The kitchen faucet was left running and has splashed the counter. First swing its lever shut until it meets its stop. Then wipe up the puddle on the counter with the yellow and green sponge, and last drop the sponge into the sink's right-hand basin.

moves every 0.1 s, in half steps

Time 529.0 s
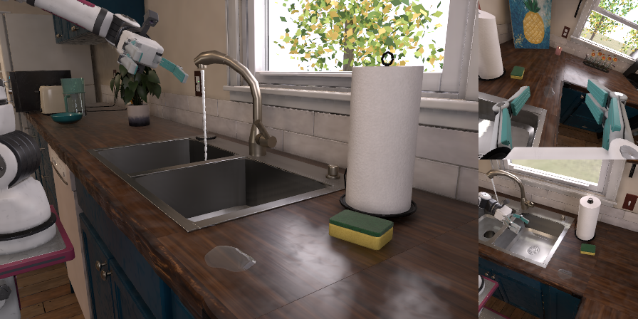C514 R461504445551538423428470438095e354452461

R529512554510466512497
R529512554512466511500
R529512554513466513497
R529512554510468512500
R529512554510468512497
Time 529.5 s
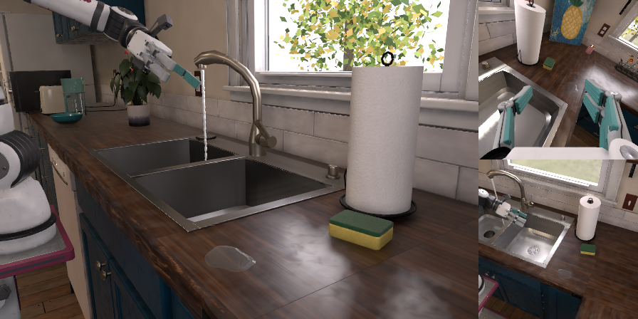C514 R470509461566552446454470416089e353452459

R528514552512468511500
R529512554512468511495
R534516563512468511500
R540518574510472510494
R543522584509472511500
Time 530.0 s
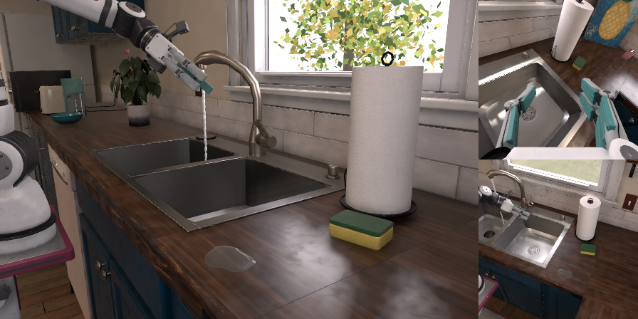C514 R479514478572563471483476404076e359451458

R548522590509470511495
R549522592512470511500
R548524593512470511494
R548524593512468511500
R548522593510468510494
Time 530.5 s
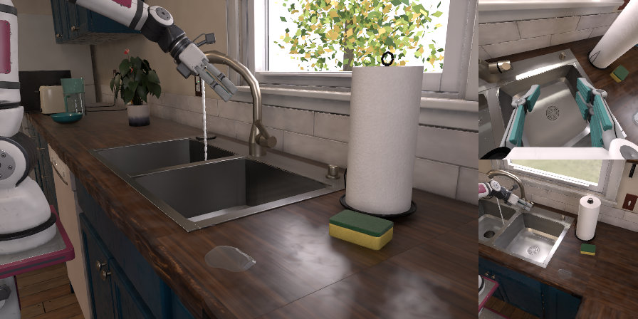C514 R493521504569573498513485402065e378451463

R548522590510468510500
R546524591512470511495
R545522587512472511500
R543520584510472510500
R535514565508476506500
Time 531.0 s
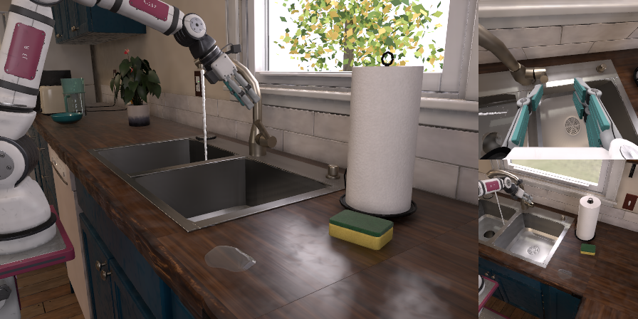C514 R506528529558578523541496409054e399456468

R524510545507482505500e556520496
R512504524e534512491
R504500507501498502497
hold
hold
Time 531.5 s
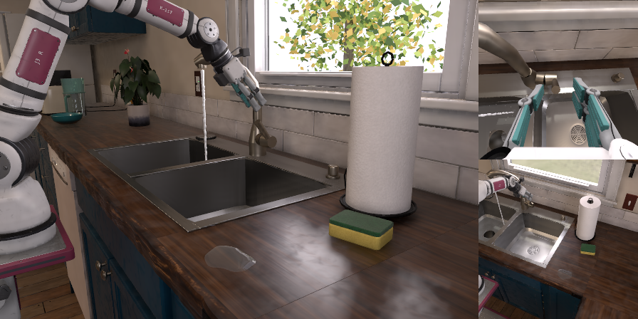C514 R509529536554579529548500412051e407459468

hold
hold
hold
hold
R497492497
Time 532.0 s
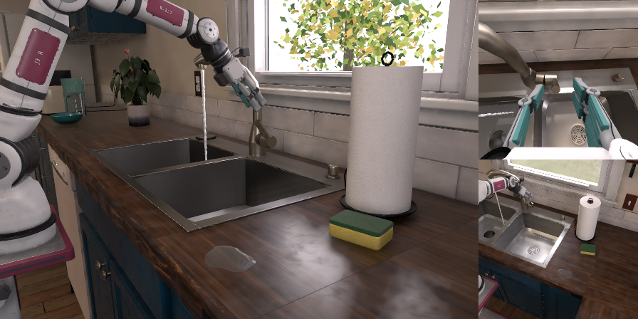C514 R509530536554579529548500412051e407459468

hold
R497494497
hold
hold
R505516503500498503496
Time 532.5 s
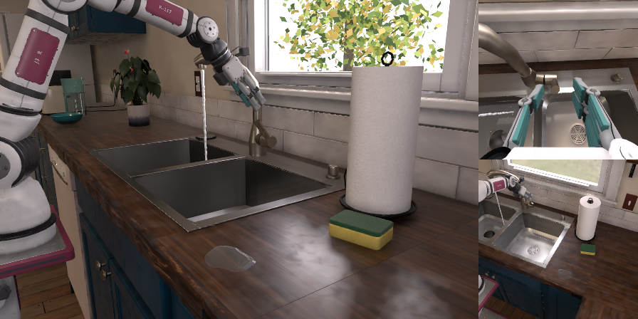C514 R509529536554579529548500412051e407459467

R512536508497498505489e538518500
R516550513495498507500
R517554514496498508495
R513548513496496508500
R511536507497498505500e538524500
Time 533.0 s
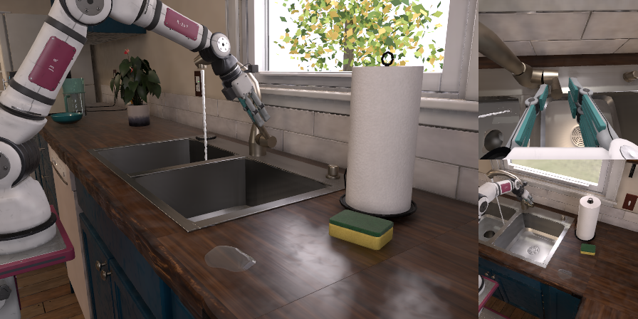C514 R513543539547584527550500414036e418465469

R505516503
hold
R497494500500500500500
R497496500500500500477
hold
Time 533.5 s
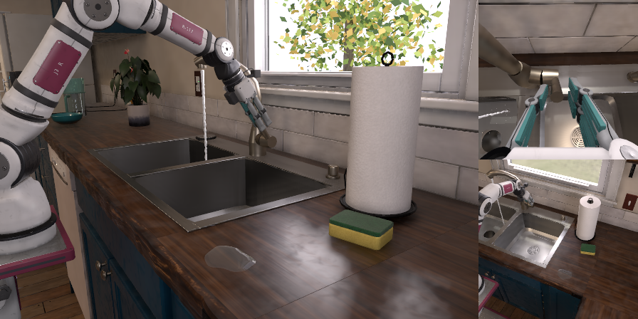C514 R514545540546584527550500414034e421467469

R499496498
R501496494500500500500
hold
R492504491502500496500
R484512484504500489490
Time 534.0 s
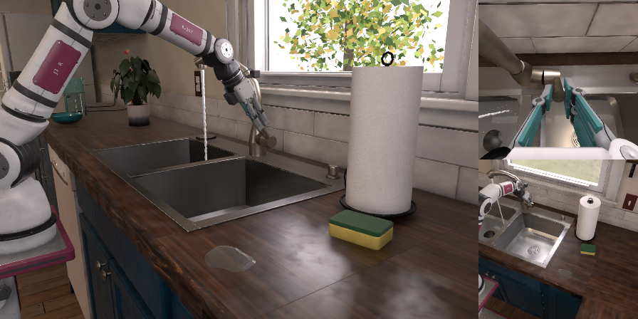C514 R513546540547583529551501414019e421467468

R478524482506502485500
R476534481506502485500
R476542481507502484500
R479548484506502482500
R483546488506502485500
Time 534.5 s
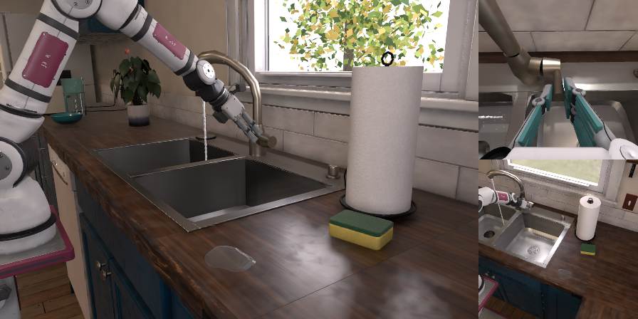C514 R508555536560572536551500414020e412462472

R486542493507502489500
R491536495505502491500
R493532498505502491500
R493528498505502491500
R496522498502504493500
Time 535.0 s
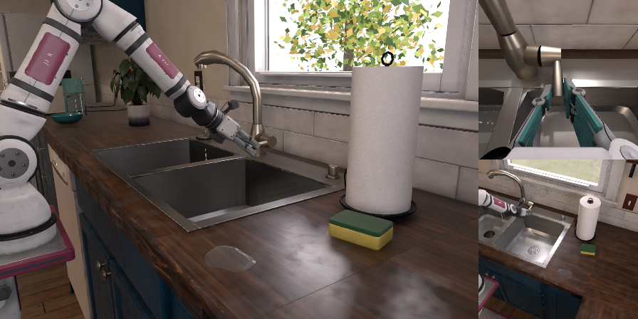C514 R507564535568561542552501415019e407465490

R496516498502504496500
R496518498
R496518498500502500500
R497516500498504501504
R497512500500502503492
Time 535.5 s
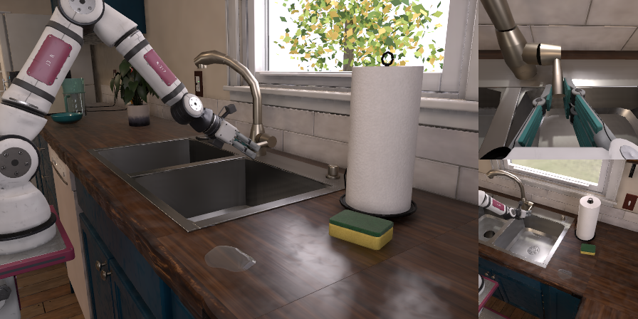C514 R507565535571557542551500414019e406466494

hold
hold
hold
hold
hold
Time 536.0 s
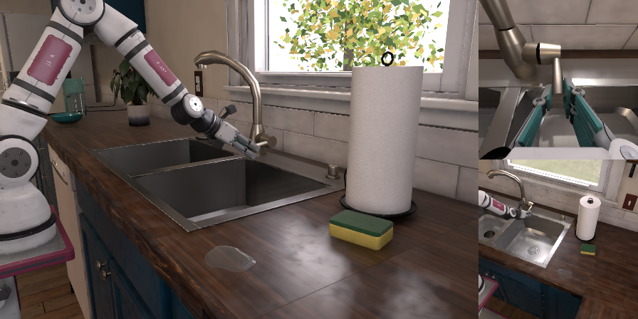C514 R507566535570557542551500414018e406466494

R499496498500500500500
hold
hold
hold
R499496498500500500521
